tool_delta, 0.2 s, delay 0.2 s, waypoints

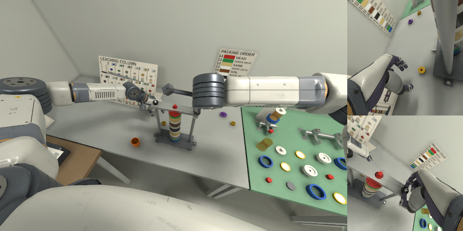R 93 379 325, 2 100 2, 25 -2 97, 8, tips 18 30 106, 19 62 108, 7 45 64, -10 42 58, -22 41 52. L -98 571 483, 0 100 0, -89 0 -45, 51, tips 15 -14 124, 23 -81 125, 6 -80 125, -10 -40 66, -21 -39 59. Base. Head 15 51. Camera 655, 0 78 63, 100 0 0

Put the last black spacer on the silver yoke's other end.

R500500500500500500496t500502499i500496498m500500500r500500500l500500500 L529487529500500513494t500495500i500504500m500504500r500500499l500500499 B500500500
